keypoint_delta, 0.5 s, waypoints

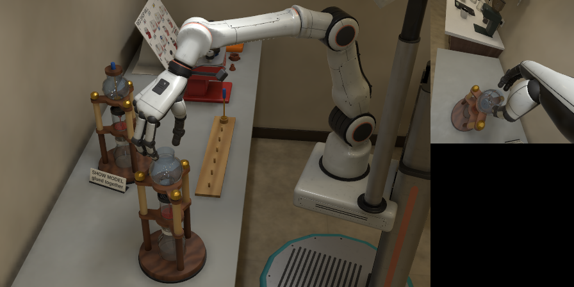R -139 822 1115, -2 100 0, -73 -1 -69, 58, tips 21 27 177, 34 106 178, 9 106 178, -14 57 93, -30 55 84. Base. Camera 1244, 0 59 81, 100 1 0

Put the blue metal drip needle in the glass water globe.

R517471583480500479520501520t500513500i500485500m500486500r500500500l500500501 B500500500
